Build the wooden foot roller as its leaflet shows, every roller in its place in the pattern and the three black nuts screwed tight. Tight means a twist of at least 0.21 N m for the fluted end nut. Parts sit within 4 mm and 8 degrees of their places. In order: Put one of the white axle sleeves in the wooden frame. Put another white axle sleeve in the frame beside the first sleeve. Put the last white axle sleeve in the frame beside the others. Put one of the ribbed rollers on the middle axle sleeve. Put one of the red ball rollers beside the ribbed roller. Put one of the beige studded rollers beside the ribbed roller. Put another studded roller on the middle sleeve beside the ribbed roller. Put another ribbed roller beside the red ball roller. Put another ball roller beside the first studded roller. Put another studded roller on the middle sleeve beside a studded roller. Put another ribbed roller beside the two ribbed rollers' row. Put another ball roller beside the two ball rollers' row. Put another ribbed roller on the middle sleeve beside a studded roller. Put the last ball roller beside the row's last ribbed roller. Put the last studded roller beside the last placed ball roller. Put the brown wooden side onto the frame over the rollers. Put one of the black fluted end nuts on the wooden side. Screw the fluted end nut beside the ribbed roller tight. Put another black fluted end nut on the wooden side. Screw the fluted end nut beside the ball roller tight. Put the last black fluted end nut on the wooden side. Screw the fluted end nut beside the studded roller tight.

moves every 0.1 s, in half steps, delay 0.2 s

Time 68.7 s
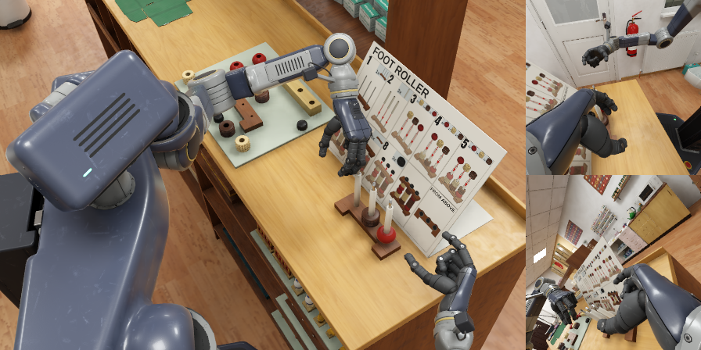C551 R556738388451500587587500549050t515503624i515591625m506544575r490540566l479539560e488745296 L507739452460587470441500581054t515488624i524419625m506418625r490460566l479461560e443715484

L404522589e416450516
L407522588e425452509
L407522588e434440508
L407520588e444432506
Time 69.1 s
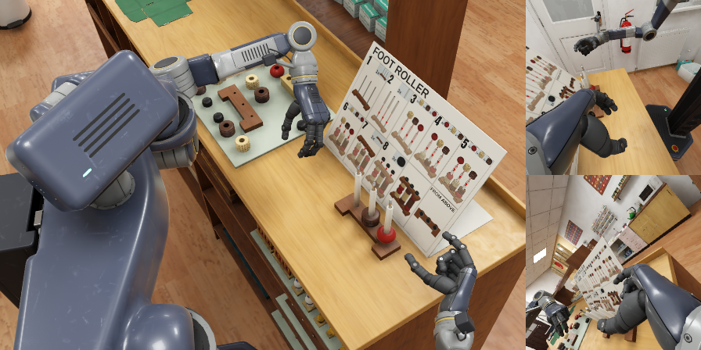C551 R555738388451501587587500549050t515503624i515591625m506544575r490540566l479539560e488745296 L489744469460587470442501581054t515488624i524419625m506418625r490460566l479461560e424705487

L406520585e457430504
L406522585500502500500e475430504
L415534577e493454505
L435554560e503496499
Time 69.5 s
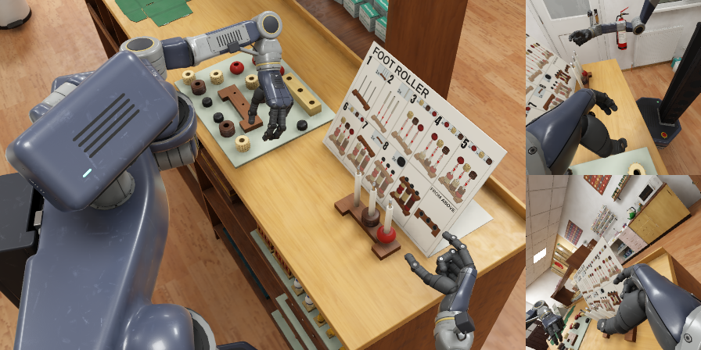C551 R555738388451500587587500549050t515503624i515591625m506544575r490540566l479539560e488745296 L466749491460587470442501581054t515488624i524419625m506418625r490460566l479461560e413690488

L459560537e510526499
L482554513e513526500
L496536500
L499514497
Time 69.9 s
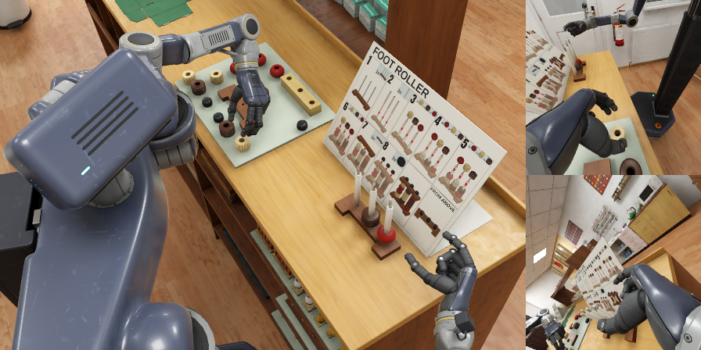C551 R556739388451501587587500549050t515503624i515591625m506544575r490540566l479539560e488744296 L458760498460586470442501581054t515488624i524419625m506418625r490460566l479461560e415692488

hold
hold
hold
L505512496
L508526493502500501500
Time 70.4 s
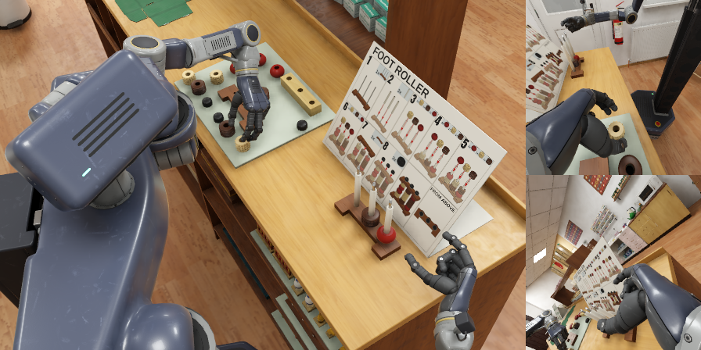C551 R556738388451501587587500549050t515503624i515591625m506544575r490540566l479539560e488744296 L458762498459587471442501582054t515488624i524419625m506418625r490460566l479461560e415693488

L506536494
L500536496t500495500i500504500m500504500
L497532496t500489500i500511500m500512500
L496524498t500498500i500501500m500502500
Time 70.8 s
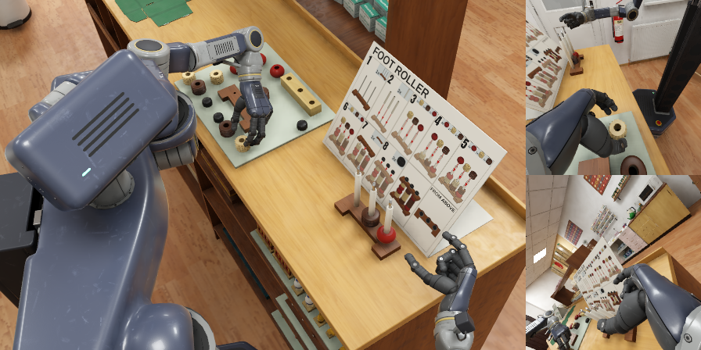C551 R556738388451501587587500549050t515503624i515591625m506544575r490540566l479539560e488744296 L460769497459586471442500582054t515488624i524419625m506418625r490460566l479461560e417698488

L497514496t500490499i499504499m500504499r500500499l500500499
L499504497t502477495i499511498m500509497r500500497l501500497
Lt503464488i498519495m500517494
Lt503466487i498519495m500517494r500500497l501499497
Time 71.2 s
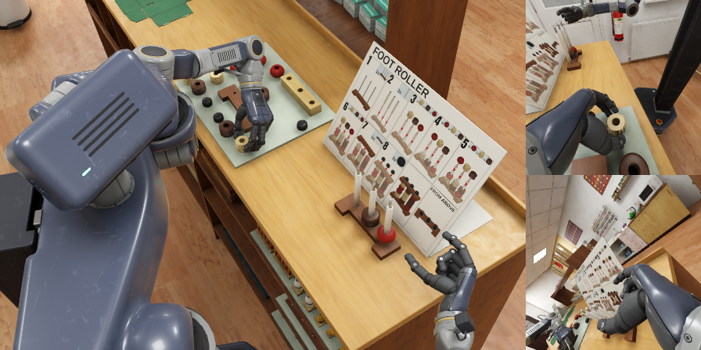C551 R556738388451501587587500549050t515503624i515591625m506544575r490540566l479539560e488744296 L460773497459586471442500582038t515478624i523426625m506425625r490460565l479461559e418700487

Lt503466487i498519495m500518494r500500497l501500497
Lt503468489m499517495l500500498
L498494499t503471490i499517496m499515495r500500497l500500498
L498476499t503474492i498515497m499514496l500500498e495486502
